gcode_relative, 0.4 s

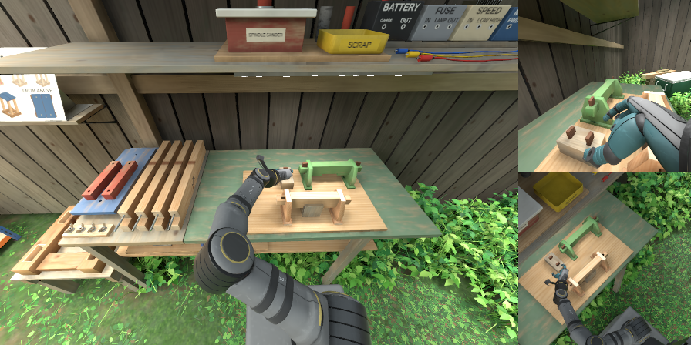R 588 40 160, 75 -2 -66, 0 -100 3, 35, tips 13 7 104, 13 73 105, 5 37 63. Base. Camera 22 158 699, 73 -2 -69, -3 -100 0

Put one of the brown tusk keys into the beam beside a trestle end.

G91 G1 X56.8 Y-26.5 Z-34.9 A-1.8 B-0.6 C-0.3 S20.3
M100 (thumb) 0.2 13.0 -1.0
M100 (index) 1.1 -12.7 -0.7
M100 (middle) 0.1 0.2 -2.0
